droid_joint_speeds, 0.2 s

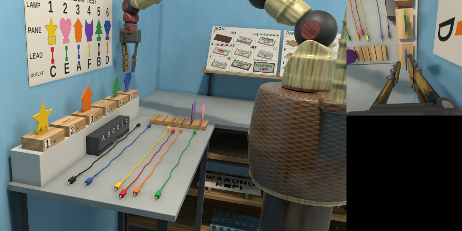R joints 22 57 10 43 0 69 67, 794 -308 253, 1 -1 -100, 100 2 1, 22. Torso joints 342. Base. Camera 206 1171 471, 23 -94 -27, -97 -25 6

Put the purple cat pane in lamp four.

[0.10, -0.70, 0.37, 0.75, 0.01, -0.40, -0.11, 0.83, 0.000, 0.000, 0.000, 0.00]
